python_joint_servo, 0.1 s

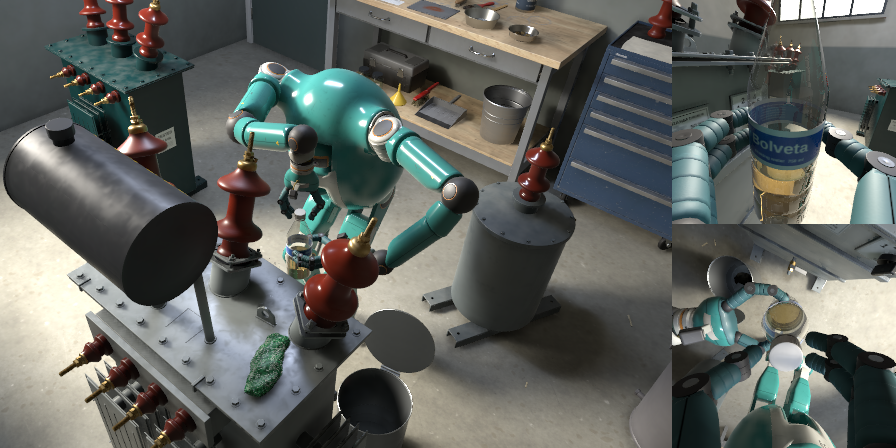R joints 119 1 -48 63 79 -113 148, 412 195 1013, 0 0 -100, 46 -89 0, 41, tips 0 -30 145, 12 28 146, -12 28 146. L joints 84 93 -116 120 -122 -53 -88, 413 199 888, 47 -88 0, -88 -47 0, 58, tips 0 39 145, 12 -36 146, -12 -36 146. Torso joints 414. Camera 1306 974 1996, -61 -45 -65, -63 77 6
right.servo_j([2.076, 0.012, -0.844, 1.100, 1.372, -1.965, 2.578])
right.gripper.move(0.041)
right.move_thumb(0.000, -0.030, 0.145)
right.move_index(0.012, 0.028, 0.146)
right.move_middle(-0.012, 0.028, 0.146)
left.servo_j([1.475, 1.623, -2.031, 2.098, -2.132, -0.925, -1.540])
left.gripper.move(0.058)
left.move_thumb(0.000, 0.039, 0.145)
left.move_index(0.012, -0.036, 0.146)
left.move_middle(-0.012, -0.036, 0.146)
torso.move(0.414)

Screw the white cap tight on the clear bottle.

right.servo_j([2.089, 0.021, -0.864, 1.099, 1.397, -1.952, 2.546])
right.gripper.move(0.042)
right.move_index(0.012, 0.029, 0.146)
right.move_middle(-0.012, 0.029, 0.146)
left.servo_j([1.476, 1.626, -2.031, 2.100, -2.132, -0.924, -1.539])
left.gripper.move(0.044)
left.move_thumb(0.000, 0.016, 0.140)
left.move_index(0.012, -0.018, 0.143)
left.move_middle(-0.012, -0.018, 0.143)
